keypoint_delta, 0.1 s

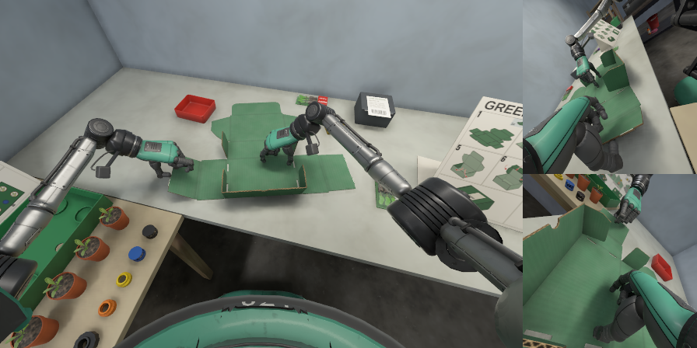R 47 552 448, 0 100 3, -99 -1 11, 48, tips 16 2 124, 14 86 125, 6 44 73, -10 40 65, -21 39 58. L -250 527 376, 17 99 3, -97 17 -16, 27, tips 16 -17 106, 16 -76 108, 6 -43 74, -10 -40 66, -22 -39 60. Base. Head 1 51. Camera 569, 0 81 58, 100 0 0

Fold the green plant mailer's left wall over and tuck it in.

R503514499503501497495500498t499501500i500504500m500500500r500500500l500500500 L496506501505500501495502499t501495500i501505500m500500500r500500499l500500500 B500500500
